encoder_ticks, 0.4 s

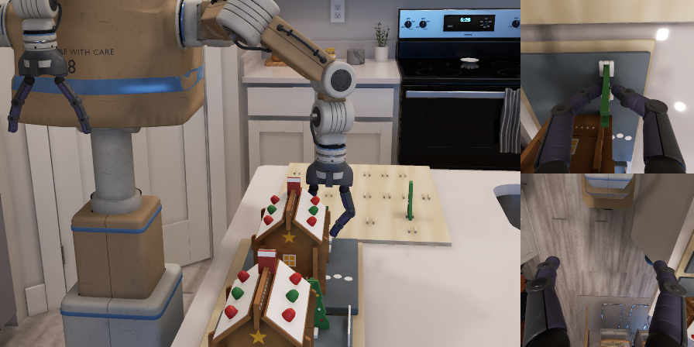R joints 126 -13 -105 79 -73 39 93, 347 8 290, 0 0 -100, 0 100 0, 126, tips 0 -74 146, 0 74 147. L joints 102 17 124 100 53 5 66, 272 538 63, 1 -3 -100, -2 100 -4, 11, tips 0 14 146, 0 -14 146. Torso joints 653. Base. Camera 1588 587 604, -94 -13 -30, -13 99 -2
3484,1902,848,2946,1215,2491,3103,126,0,-74,146,0,74,147,3212,2240,3461,3191,2651,2109,2798,11,0,14,146,0,-14,146,653,0,0,2048

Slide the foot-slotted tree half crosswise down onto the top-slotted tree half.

3484,1903,848,2948,1215,2490,3103,126,0,-74,146,0,74,147,3222,2236,3453,3199,2654,2114,2794,21,0,19,146,0,-19,146,653,0,0,2048
